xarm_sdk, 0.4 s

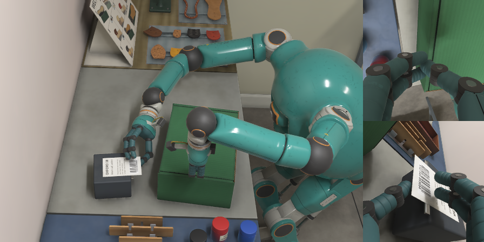R 681 165 81, 38 89 -24, 61 -4 79, 27, tips 0 -23 145, 12 22 147, -12 21 147. L 537 334 186, -8 -24 -97, -29 -92 26, 0, tips 0 5 144, 12 -3 146, -12 -4 146. Base. Camera 833 1269 1231, -19 -72 -67, -98 21 5
right.set_servo_cartesian([680.9, 165.4, 80.7, 107.1, -34.1, 147.5])
right.set_gripper_position(182)
right.move_thumb(0.0, -22.6, 145.5)
right.move_index(11.5, 21.6, 146.7)
right.move_middle(-11.5, 21.3, 146.7)
left.set_servo_cartesian([537.3, 333.6, 185.8, 165.2, 0.3, -17.7])
left.set_gripper_position(0)
left.move_thumb(0.0, 5.0, 144.3)
left.move_index(11.5, -3.2, 145.8)
left.move_middle(-11.5, -3.5, 145.9)
base.move(0.0, 0.0, 0.0)

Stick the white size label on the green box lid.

right.set_servo_cartesian([684.6, 168.0, 85.9, 106.6, -33.6, 147.7])
right.set_gripper_position(185)
right.move_thumb(0.0, -23.1, 145.4)
right.move_index(11.5, 21.8, 146.6)
right.move_middle(-11.5, 21.4, 146.7)
left.set_servo_cartesian([537.3, 333.4, 185.9, 165.2, 0.3, -17.7])
left.move_thumb(0.0, 4.4, 144.1)
left.move_index(11.5, -2.2, 145.3)
left.move_middle(-11.5, -2.8, 145.6)
base.move(0.0, -0.1, 0.0)
